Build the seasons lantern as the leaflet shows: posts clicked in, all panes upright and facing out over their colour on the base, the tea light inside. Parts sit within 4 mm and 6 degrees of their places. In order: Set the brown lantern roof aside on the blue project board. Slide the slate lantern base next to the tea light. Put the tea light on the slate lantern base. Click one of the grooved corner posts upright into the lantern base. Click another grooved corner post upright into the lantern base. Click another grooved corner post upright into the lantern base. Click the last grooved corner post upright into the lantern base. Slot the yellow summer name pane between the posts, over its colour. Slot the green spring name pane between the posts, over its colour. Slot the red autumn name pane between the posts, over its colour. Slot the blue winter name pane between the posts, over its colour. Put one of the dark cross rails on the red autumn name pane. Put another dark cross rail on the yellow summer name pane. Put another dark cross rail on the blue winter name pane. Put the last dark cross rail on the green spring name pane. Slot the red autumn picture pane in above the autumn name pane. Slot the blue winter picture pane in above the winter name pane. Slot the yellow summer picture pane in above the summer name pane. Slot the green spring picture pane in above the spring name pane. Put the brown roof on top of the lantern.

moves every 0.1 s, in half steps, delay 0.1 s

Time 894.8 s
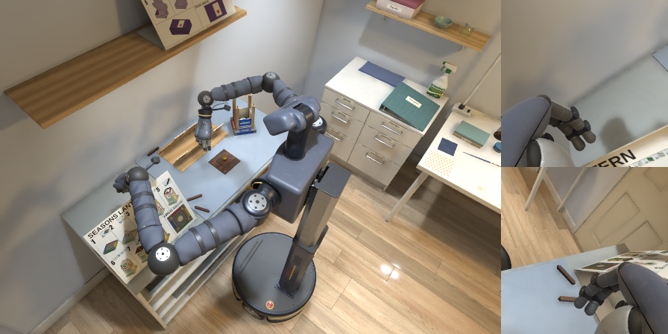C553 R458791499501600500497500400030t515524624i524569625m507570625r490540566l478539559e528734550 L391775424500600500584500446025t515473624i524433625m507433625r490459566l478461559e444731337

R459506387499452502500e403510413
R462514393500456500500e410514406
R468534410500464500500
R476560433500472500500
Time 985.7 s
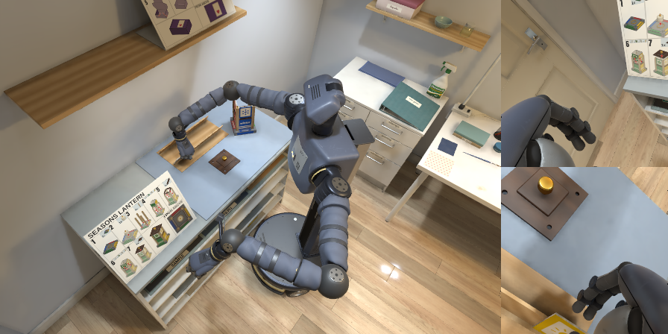C553 R424829520464588530568547444018t515530624i524562626m506563625r490540566l479539559e487749552 L468775347500600500597500526025t515473625i524434626m506433625r490460566l478461560e567729322

R490520508t500503500i500494500m500495500
R496510504t500504500i500494500m500495500
Rt500504500i500494500m500495500
Rt500504500i500494500m500495500
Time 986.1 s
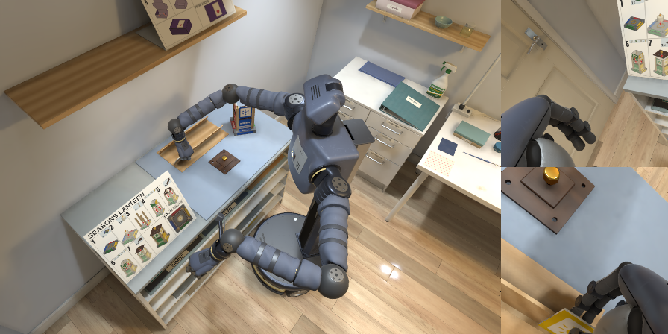C553 R423833521464588530568547444008t515533624i524556626m506557625r490540566l479539559e486751550 L468775347500600500597500526025t515473625i524434626m506433625r490460566l478461560e567729322

Rt500504500m500495500
Rt500504500m500496500
Rt500507498i498494498m500497498
Rt502523490i496487494m499490493r500500497l500500498
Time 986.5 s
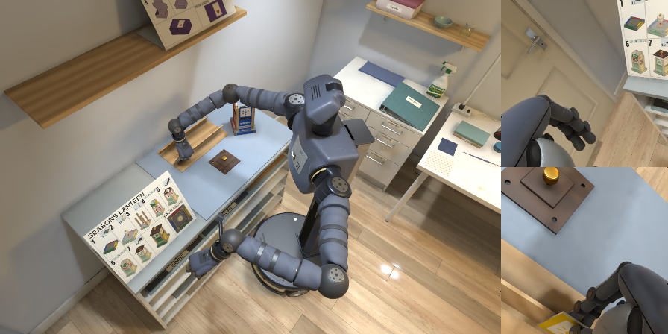C553 R423832521464588530568547444000t515537625i524551626m506552626r490540566l479539559e486751550 L468775347500600500597500526025t515473625i524434626m506433625r490460566l478461560e567729322

Rt505536480i494480490m498484489
Rt506539477i493480489m498482488r500500497l501500497
Ri493479489m498481488r500500497
Rr500500497l501501498
